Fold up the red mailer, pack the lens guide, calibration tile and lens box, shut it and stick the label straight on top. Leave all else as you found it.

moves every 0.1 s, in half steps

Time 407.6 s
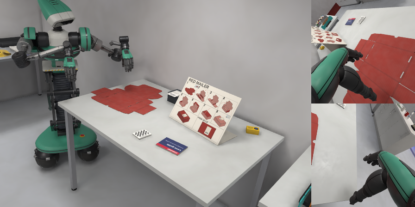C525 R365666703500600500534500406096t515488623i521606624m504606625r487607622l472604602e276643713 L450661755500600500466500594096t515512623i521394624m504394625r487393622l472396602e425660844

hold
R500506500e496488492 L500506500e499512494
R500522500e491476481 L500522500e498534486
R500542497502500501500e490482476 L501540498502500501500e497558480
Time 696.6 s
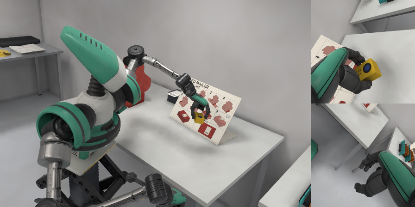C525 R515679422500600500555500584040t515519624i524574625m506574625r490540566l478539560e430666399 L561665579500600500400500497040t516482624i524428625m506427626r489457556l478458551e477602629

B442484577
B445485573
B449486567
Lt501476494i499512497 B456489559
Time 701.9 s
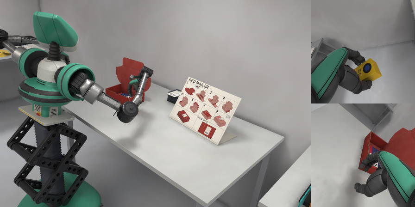C525 R473679668500600500435500576040t515519624i524574625m506574625r490540566l478539560e470666579 L336666755500600500475499403039t516482624i524428625m506428626r489457556l478458551e259602683

L499496494
L519502494500502500500
L545508495500506500500
L573512491500508500500
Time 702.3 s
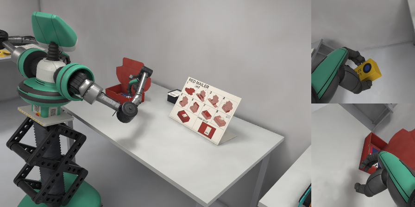C525 R473679667500600500435500576040t515519624i524574625m506574625r490540566l478539560e470666579 L340666754500600500473500404039t516482624i524428625m506428626r489457556l478458551e260604687

L593514483500510500500
L601516479500512500500
L597516481500512500500
L598518484501510498500e575674584
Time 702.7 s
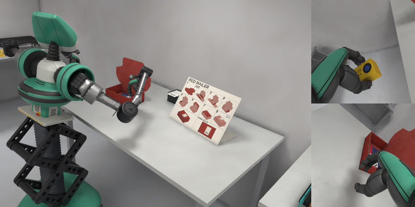C525 R473679667500600500435500576040t515519624i524574625m506574625r490540566l478539560e470666579 L360669750500600500465500406039t516482624i524428625m506428626r489457556l478458551e268625705

L602518482501510498500e599658568
L608516479500512500500e610614557
L607516478500514500500
L607516478501514498500
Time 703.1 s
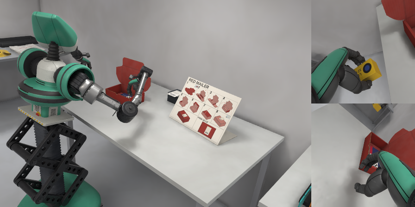C525 R473679667500600500435500576040t515519624i524574625m506574625r490540566l478539560e470666579 L381673746500600500458500409039t516482624i524428625m506428626r489457556l478458551e289652717

L606516480501512498500
L606516480500512500500
L604516481500512500500
L603518480501512498500
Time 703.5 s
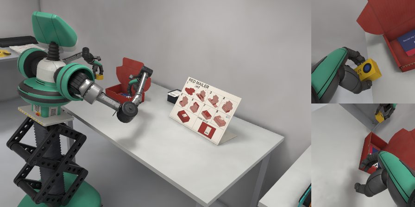C525 R473679667500600500435500576040t515519624i524574625m506574625r490540566l478539560e470666579 L404676742499600499450499413039t516482624i524428625m506428626r489457556l478458551e312660721

L603516480501512498500
L603516480501512498500
L604516481501514498500e583500494
L604518481501512498500
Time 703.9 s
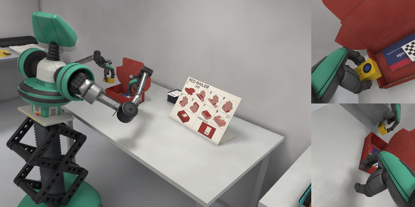C525 R473679667500600500435500576040t515519624i524574625m506574625r490540566l478539560e470666579 L423679738499600500443500418039t516482624i524428625m506428626r489457556l478458551e331662720

L602516482501512496500
L582514485500510497500t501473493
L559510490501506498500
L531504495501504498500
